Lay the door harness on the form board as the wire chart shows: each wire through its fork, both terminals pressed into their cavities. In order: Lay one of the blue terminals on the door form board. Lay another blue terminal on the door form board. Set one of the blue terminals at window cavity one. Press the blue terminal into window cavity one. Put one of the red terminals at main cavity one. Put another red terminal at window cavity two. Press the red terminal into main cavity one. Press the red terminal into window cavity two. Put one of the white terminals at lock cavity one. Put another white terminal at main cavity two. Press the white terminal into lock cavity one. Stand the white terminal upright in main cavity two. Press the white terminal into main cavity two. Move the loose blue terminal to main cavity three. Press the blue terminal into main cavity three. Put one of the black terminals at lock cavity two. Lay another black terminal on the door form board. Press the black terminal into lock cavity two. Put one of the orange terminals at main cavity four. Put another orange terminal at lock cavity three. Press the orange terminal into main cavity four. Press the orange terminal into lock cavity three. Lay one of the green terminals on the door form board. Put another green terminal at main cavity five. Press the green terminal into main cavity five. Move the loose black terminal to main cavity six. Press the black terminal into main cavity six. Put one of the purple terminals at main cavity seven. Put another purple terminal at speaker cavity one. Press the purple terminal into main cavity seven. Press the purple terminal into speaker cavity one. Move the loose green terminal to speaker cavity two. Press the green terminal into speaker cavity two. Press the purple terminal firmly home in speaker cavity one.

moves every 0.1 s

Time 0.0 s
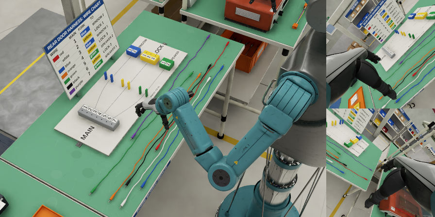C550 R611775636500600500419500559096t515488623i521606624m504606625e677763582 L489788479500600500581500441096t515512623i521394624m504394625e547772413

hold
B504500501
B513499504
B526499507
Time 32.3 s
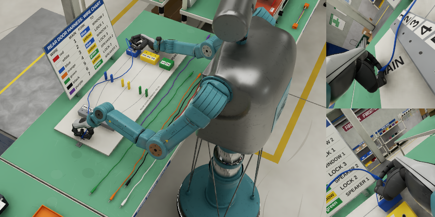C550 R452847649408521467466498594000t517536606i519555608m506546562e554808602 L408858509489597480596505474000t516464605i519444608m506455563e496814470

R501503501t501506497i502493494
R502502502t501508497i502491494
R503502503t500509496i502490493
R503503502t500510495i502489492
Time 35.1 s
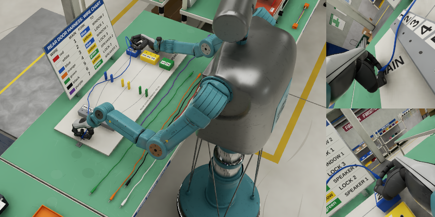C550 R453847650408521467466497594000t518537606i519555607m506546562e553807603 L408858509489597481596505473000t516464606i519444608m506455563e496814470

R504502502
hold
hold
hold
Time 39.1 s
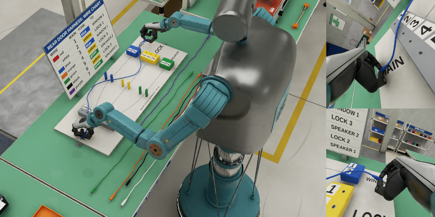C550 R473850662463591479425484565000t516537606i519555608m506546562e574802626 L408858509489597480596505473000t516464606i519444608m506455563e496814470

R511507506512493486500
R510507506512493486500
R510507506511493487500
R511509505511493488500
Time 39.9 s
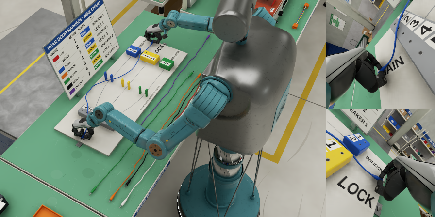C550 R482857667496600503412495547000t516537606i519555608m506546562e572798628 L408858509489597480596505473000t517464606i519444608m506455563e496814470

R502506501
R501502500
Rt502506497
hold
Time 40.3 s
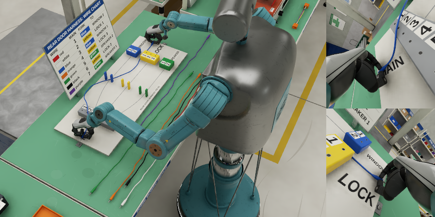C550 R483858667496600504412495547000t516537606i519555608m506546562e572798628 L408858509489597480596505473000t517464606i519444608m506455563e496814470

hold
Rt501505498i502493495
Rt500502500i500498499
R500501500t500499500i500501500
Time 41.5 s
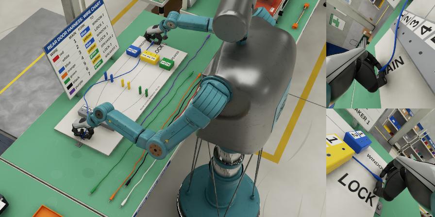C550 R483858667497600504412495547006t517532607i518562608m506544568e572798628 L408858509489597480596505473000t517464606i519444608m506455563e496814470

R502494502505503496500m500500505
R504489505510505493500m500499504
R505487507513506492500m500499503
R505487507513507491500m500500502
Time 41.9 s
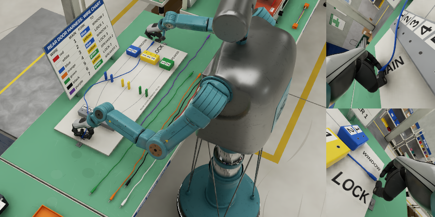C550 R485854670507598519415496552006t517532607i518562608m506543573e572798628 L408858509489597480596505473000t517464606i519444608m506455563e496814470

R505487507513507491500e493496501
R505487507513506492500
R504491505508504495500
R501497501503502498500
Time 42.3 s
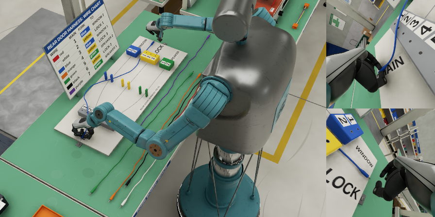C550 R487849673517593531419496558006t517532607i518562608m506544574e569797628 L408858509489597480596505473000t517464606i519444608m506455563e496815470

hold
hold
hold
Lt500497499i501503499
Lt500499500i500501500
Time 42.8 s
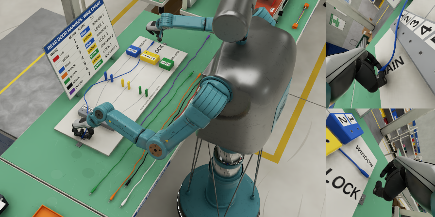C550 R487850673518593532419496558006t517532607i518562608m506544574e569797628 L408858509489597480596505473000t517464606i519444608m506455563e496815470

Lt500501500i500499500
Lt500502500i499498500
Lt500503501i499497500
Lt500504501i499497499
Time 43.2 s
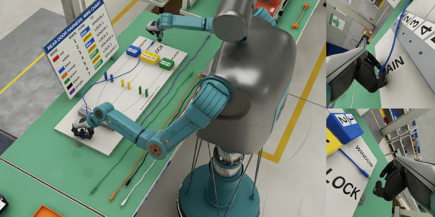C550 R487850673518593532419496558006t517532607i518562608m506544574e569797628 L408858509489597480596505473004t517467606i518441608m506455563e496815470

Lt500503500
Lt501500500i500497500m500501505
Lm500501506
Lt501500500m500500506
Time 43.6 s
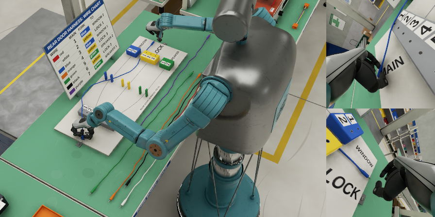C550 R487850673518593532419496558006t517532607i518562608m506544574e569797628 L408858509489597480596505473006t517468607i518438608m506456567e496815470

L504495499500501500500m500500506
L510486498m500500506
L519480495500502501500
L530482492500504501500
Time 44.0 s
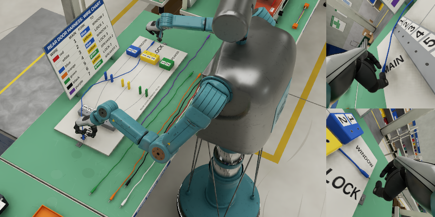C550 R487850673518593532419496558006t517532607i518562608m506544574e569797628 L414852507488597481596506471006t518468606i518438608m506456574e499816467

L541487490500505501500
L549490488500505502500
L553492487500505502500
L554494486500505501500e538505466
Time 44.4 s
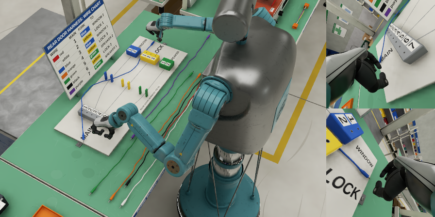C550 R487850673518593532419496558006t517532607i518562608m506544574e569797628 L434848503483597482593509464006t518468606i518438608m506456574e513821455

L554496486499505501500
L555499487498504501500
L555502488497504500500
L555505489496503500500
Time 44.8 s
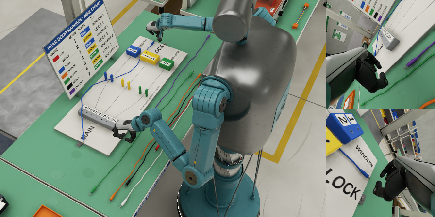C550 R487850673518593532419496558006t517532607i518562608m506544574e569797628 L457848497481596481590510458006t518468606i518438608m506456574e530821442

L555507488495502500500
L555509489494502500500
L555510489493502500500e541486482
L554510489493502500500
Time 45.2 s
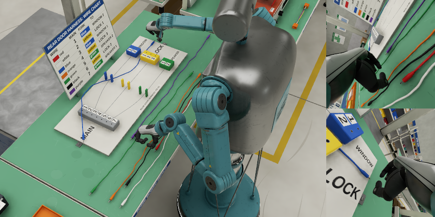C550 R487850673518593532419496558006t517532607i518562608m506544574e569797628 L480851493479594473589506454006t518468606i518438608m506456574e549817434

L542507491495501499500
L521504496
hold
hold
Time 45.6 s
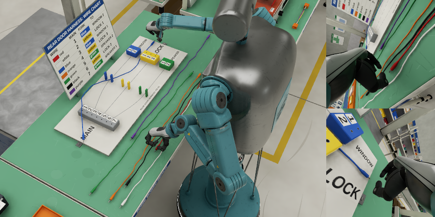C550 R487850673518593532419496558006t517532607i518562608m506544574e569797628 L488853491480593470589504454006t518468606i518438608m506456574e557813431

L500500500
R500501499500499500500
R496506494498493501500
R493512490496487502500
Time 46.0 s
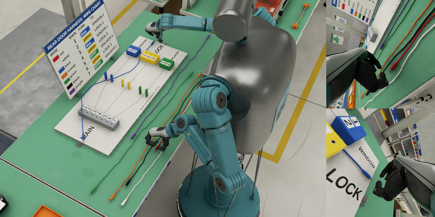C550 R485851671515594531415496553006t517532607i518562608m506544574e569797628 L488853491480593470589504454006t518468606i518438608m506456574e557813431

R492514489495486503500
R493513490496488502500
R495512493497492502500
R497510495498495501500t500503500i500497500
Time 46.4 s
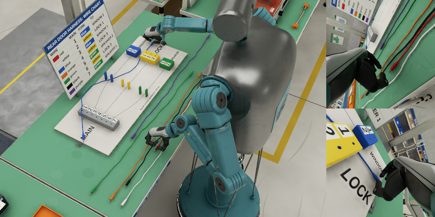C550 R483857667508596528408496540006t517532607i518562608m506544574e571798628 L488853491480593470589504454006t518468606i518438608m506456574e557813431

R499507498499497501500t500505500i501495500
R500504499i501495500
R500502500i501495500
Rt500498500i500499500
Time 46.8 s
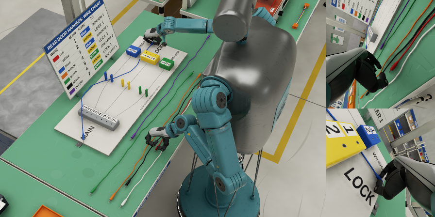C550 R482858667507596527408495538000t517536607i519557608m506544574e571798627 L488852491480593470589504454006t518468606i518438608m506456574e557813431

Rt500501498i500496498m500500499
Rt501505496i501493496m500500497
Rt502509494i502491494
Ri502492495m500500497
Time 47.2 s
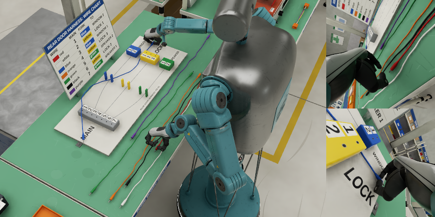C550 R483858667507596527408496538000t518535606i519556607m507544571e571798627 L488853491480593470589504454006t518468606i518438608m506456574e557813431

Rt501511495i502490495m500500497
R499497499m500500497
R496491497501501501500m500500497
R492486495501503504500i500490494m500500497
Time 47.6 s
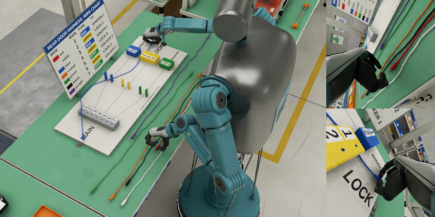C550 R481856666506596528408494539000t517536606i521555609m507544567e571798627 L488853491480593470589504454006t518468606i518438608m506456574e557813431

R489485493498506507500
R486486493495507510500i500489493m500500497
R484488494494507512500
R484489495493506514500
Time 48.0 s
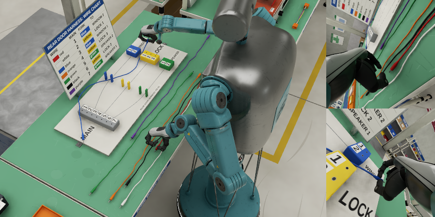C550 R475850663494598521414484548000t517536606i524554608m507544564e570799626 L488853491480593470589504454006t518468606i518438608m506456574e557813431

R485490496491505515500t503510495m500501498
R486492497490504515500
R487493497490504515500
R488494497489503515500
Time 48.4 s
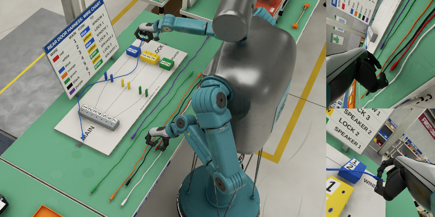C550 R468847661473596508422474557000t517537606i525553608m507545563e570801624 L488853491480593470589504454006t518468606i518438608m506456574e557813431

R488494498489503515500
R489495498489504514500
R490496498488504514500
R490497497488504514500t504511494i496490493
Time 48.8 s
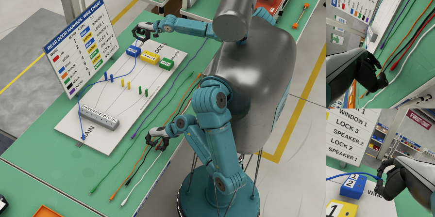C550 R463844660454589494431469566000t517537606i525553608m507545563e570803623 L488853491480593470589504454006t518468606i518438608m506456574e557813431

R490498497488505513500
R491498497488505513500
R492498496488506513500
R494499496488507513500
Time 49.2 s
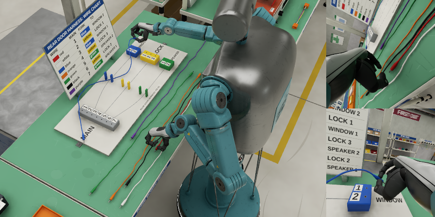C550 R459843658438576483443470576000t518536606i521554608m507545563e569805620 L488853491480593470589504454006t518468606i518438608m506456574e557813431

R495500495489507512500t504510495i500490494
R496501494489507512500
R497502494488508512500
R497503494488508512500t502511494i502491494
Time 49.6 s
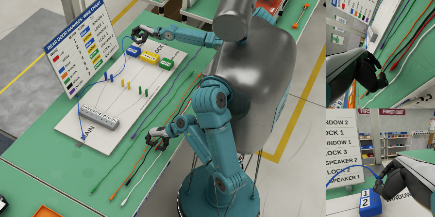C550 R457843655424561479456476587000t521536606i519554608m507545563e568809614 L488853491480593470589504454006t518468606i518438608m506456574e557813431

R496502494487507511500
R496503493486505510500
R495504493486503510500
R494504492485501510500
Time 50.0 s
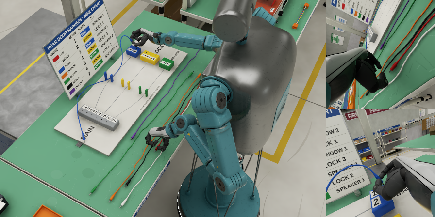C550 R454844652414544473465488593000t521536606i519554608m507545563e567810612 L488853491480593470589504454006t518468606i518438608m506456574e557813431

R494504493484501510500
R497504496487501507500
R500503499
hold
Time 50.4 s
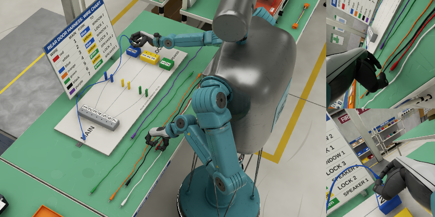C550 R453844650411532469466499594000t521536606i519554608m507545563e566805618 L488853491480593470589504454006t518468606i518438608m506456574e557813431

Rt500511495
hold
hold
hold
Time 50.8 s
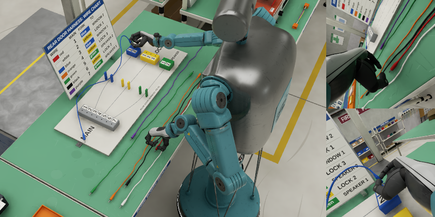C550 R453845650411533468466499594000t520536607i519554608m507545563e566805618 L488853491480593470589504454006t518468606i518438608m506456574e557813431

hold
hold
hold
hold
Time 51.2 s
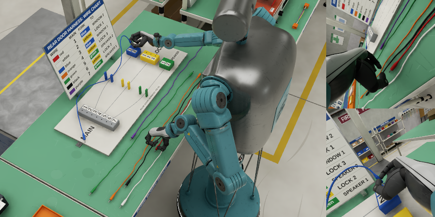C550 R453845650411533468466499594000t520536607i519554608m507545563e566805618 L488853491480593470589504454006t518468606i518438608m506456574e557813431

R499501501
R498503502
R499505502
R500505501
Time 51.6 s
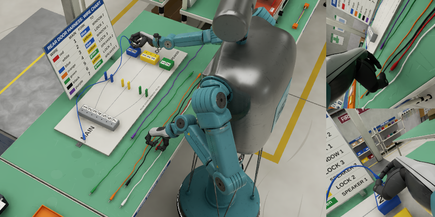C550 R453846651411533468466499594000t520536607i519554608m507545563e565803619 L488853491480593470589504454006t518468606i518438608m506456574e557813431

R501504500499500503500
R503503500498500506500t500511494
R504503500498500508500
R504503500498499507500
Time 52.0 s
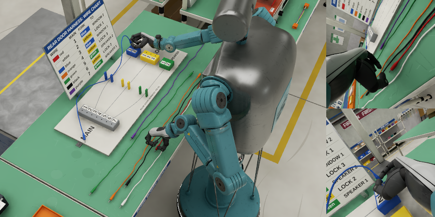C550 R453846651408523468466498594000t520536607i519555608m507545563e562801619 L488853491480593470589504454006t518468606i518438608m506456574e557813431

R503504499499499504500
hold
hold
hold
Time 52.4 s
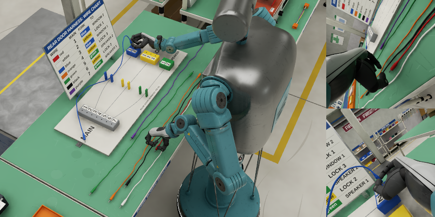C550 R453846651408521467466497594000t520536607i519555608m507545563e561801619 L488853491480593470589504454006t518468606i518438608m506456574e557813431

hold
hold
R501501500t499511494
R500497500
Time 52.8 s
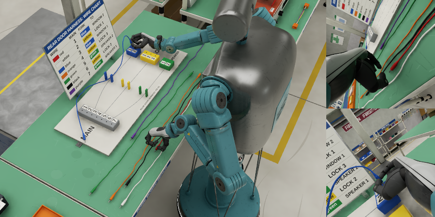C550 R453846651408521467466498594000t520536607i519555608m507545563e561801619 L488853491480593470589504454006t518468606i518438608m506456574e557813431

hold
hold
R499499499
hold
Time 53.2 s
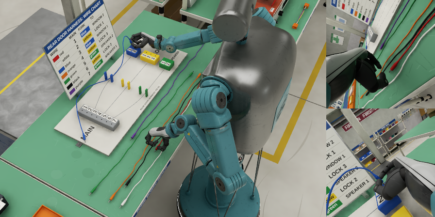C550 R453845650408521467466498594000t519536607i519555608m507545563e562801620 L488853491480593470589504454006t518468606i518438608m506456574e557813431

hold
hold
R500500500
hold
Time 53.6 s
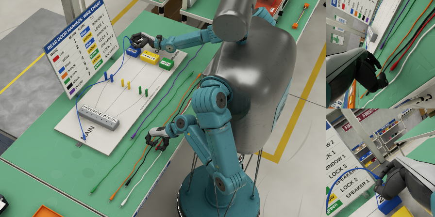C550 R453845650408521467466498594000t519536607i519555608m507545563e562801619 L488853491480593470589504454006t518468606i518438608m506456574e557813431

hold
hold
R499500499
R498500499
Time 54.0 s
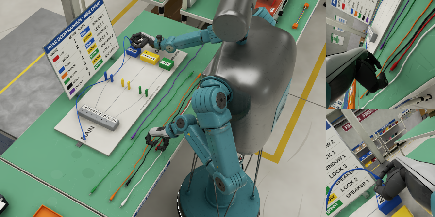C550 R453845650408521467466498594000t519536607i519555608m507545563e562801619 L488853491480593470589504454006t518468606i518438608m506456574e557813431

R498502499
R500504499
R502503500
R503502501
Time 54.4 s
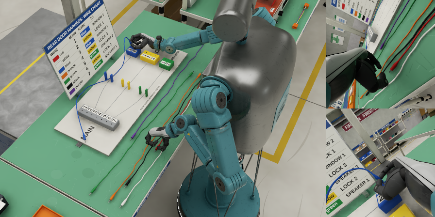C550 R453846650408521467466498594000t519536607i519555608m507545563e561801619 L488853491480593470589504454006t518468606i518438608m506456574e557813431

R503501502
R503501501
R503502501t499510494
R502503501
